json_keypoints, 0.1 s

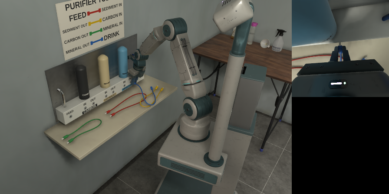R 539 -265 69, 28 -8 -96, -26 -96 0, 13. Base. Camera -137 1039 928, 34 -76 -55, -91 -42 1
{"arm": {"points": [504.8, -255.4, 183.8, 542.9, -248.6, 69.0, 534.2, -280.5, 69.0]}, "base": [0.0, 0.0, 0.000]}

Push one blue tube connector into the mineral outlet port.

{"arm": {"points": [509.7, -256.1, 183.6, 546.1, -255.5, 68.8, 540.7, -275.1, 68.8]}, "base": [0.1, 0.0, 0.000]}
